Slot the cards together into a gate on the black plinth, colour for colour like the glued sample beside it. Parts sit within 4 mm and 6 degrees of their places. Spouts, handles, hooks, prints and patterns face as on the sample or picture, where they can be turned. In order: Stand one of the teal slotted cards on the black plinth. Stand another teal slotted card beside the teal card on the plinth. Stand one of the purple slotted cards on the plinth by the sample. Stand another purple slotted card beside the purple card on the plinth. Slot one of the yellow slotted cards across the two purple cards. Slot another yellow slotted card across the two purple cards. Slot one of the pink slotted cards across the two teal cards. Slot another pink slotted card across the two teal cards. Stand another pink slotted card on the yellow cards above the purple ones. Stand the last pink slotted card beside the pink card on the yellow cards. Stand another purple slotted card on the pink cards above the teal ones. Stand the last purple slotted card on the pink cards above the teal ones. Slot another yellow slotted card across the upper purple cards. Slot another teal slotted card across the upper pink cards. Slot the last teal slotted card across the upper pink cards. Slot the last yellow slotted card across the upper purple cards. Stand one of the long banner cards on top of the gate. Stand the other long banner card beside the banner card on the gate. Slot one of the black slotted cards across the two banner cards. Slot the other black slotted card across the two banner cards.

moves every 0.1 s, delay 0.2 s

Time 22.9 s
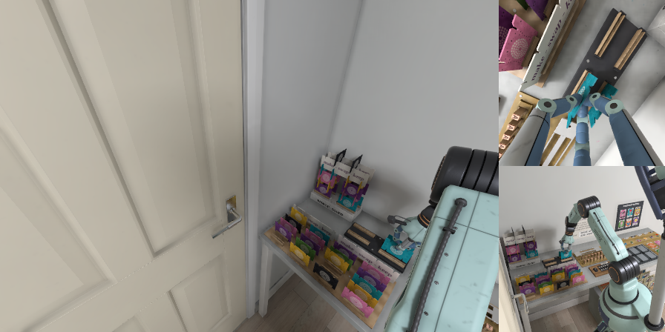C533 R638665368488598513574500567000t500492646i505504646m495504645e591550317

hold
R500500500
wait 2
R501502500500501501500
R501504500500501502500
R501505500500501502500
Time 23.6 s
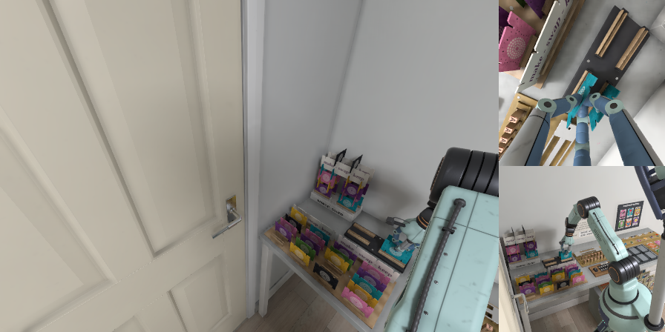C533 R638666369489598513574500567000t500492646i505504646m495504645e591551317

R500504500
R499504499501500499500
R499505499502500498500
R499504499502500497500
R499504498502500497500
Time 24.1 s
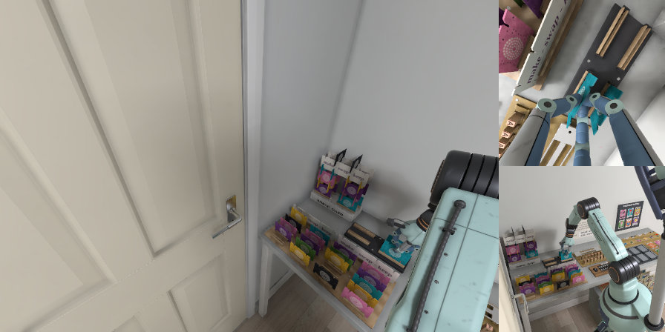C533 R638668368487598514575501566000t500492646i505504646m495504645e592552318

hold
hold
Rt500525483
hold
Rt500520488i477486481m522486482
R500500500t500507497i491495495m508495495
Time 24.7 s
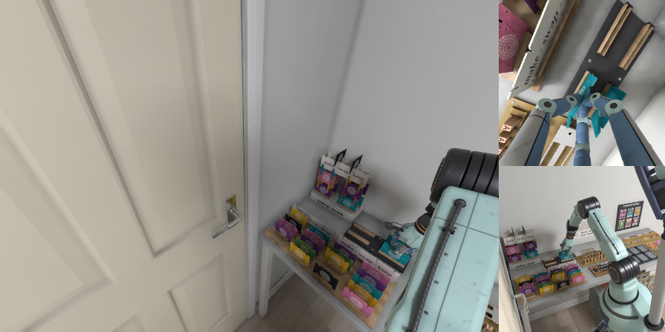C533 R638670368491598516575496566000t500492646i505504646m495504645e591551317

R500499500t500499500i501500500m499500500
Rt500497500i503501500m498501500
R500499501t500496499i504502499m496502499
R500497501t500486499i512507500m488506500
R500493500t500485500i512506501m488506501
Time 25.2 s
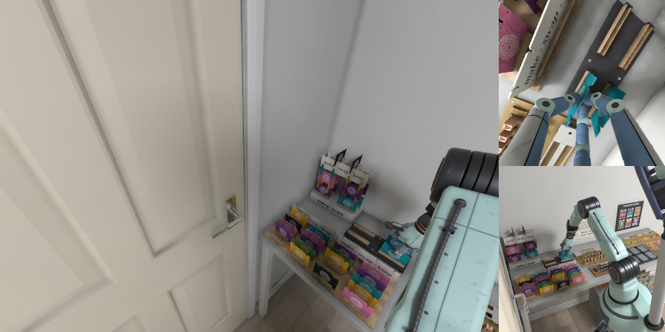C533 R638669368491598516575496566003t500489647i508505646m493505646e591551317

R500486500t500491500
R499481499t500498500i505502500m495502501
R493483495t500501500
R485487490
R475491483498500498500
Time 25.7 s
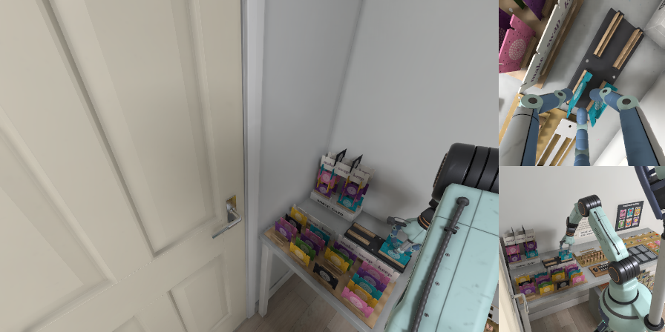C533 R636662367491598517575496566030t500476646i520512646m480511647e588546315

R466494477497500497500
R460497473497500497500
R458499471497500497500
R458501472496499497500
R461502474496499498500
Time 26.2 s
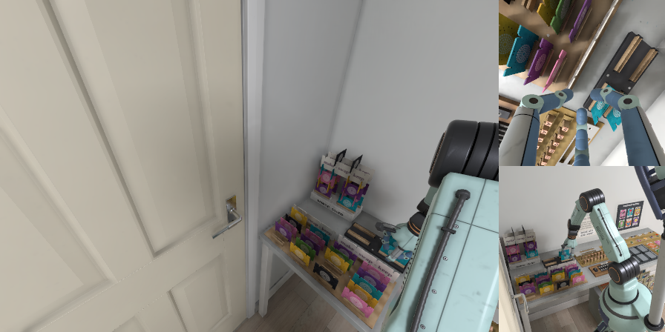C533 R618659355496599513575495566031t500476646i520512646m480511647e575533309

R469505479497500498500
R478508484
R488511492
R496511498
R500507500
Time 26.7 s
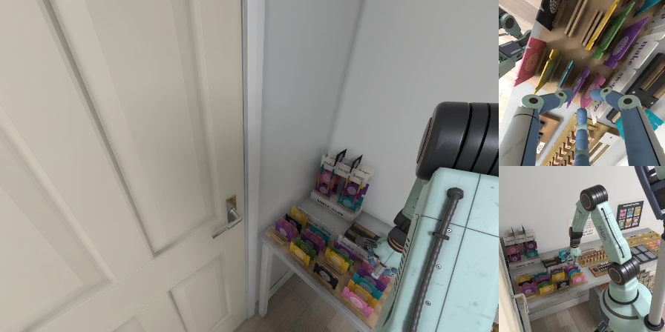C533 R604662345499600509575494566031t500476646i520512646m480511647e567528306

hold
hold
R501505500t500504500i496498500m504498500
R501510500
R501513500t500504500i496498500m505497500
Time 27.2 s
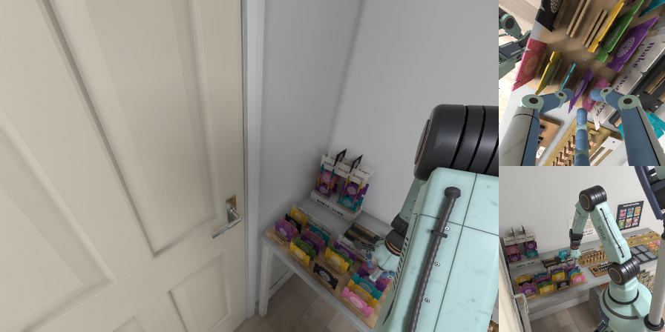C533 R603665345499600509575495566030t500476646i520512646m480511647e567529307

R501513500t500504500i496498500m505497500
R500510500t500504500i496498500m505497500
R500506501t500504500i496497500m505497500
R500503500t500504500i496497500m505497500
Rt500504500i496497500m505497500
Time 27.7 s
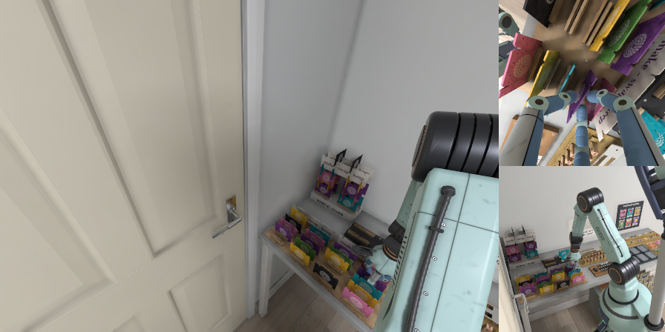C533 R603671345499600509575495566014t500484646i514508646m488507647e570533311

Rt500504500i496498500m505497499
R500499500t500504500i496498500m505497499
R500494500t500504500i496498500m504497500
R500487500t500499500i496497500m500499500
R500475501i495497500
